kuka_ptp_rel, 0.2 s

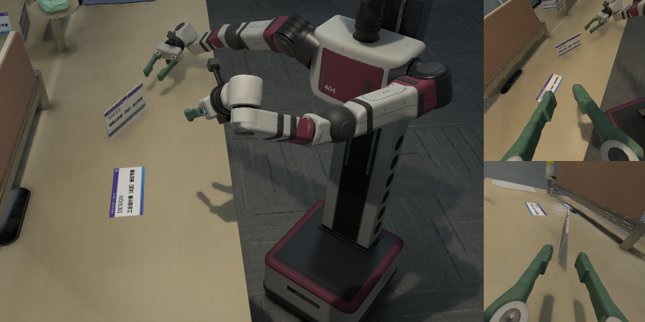R joints -27 65 22 0 88 -120, 204 -668 94, 94 19 -28, 19 -98 0, 40. L joints 89 -4 34 -116 91 -57, 497 -188 316, -12 -77 -62, -99 15 1, 30. Torso joints 634. Camera 1232 529 1043, -59 -47 -65, -62 78 0

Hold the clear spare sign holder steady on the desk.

END
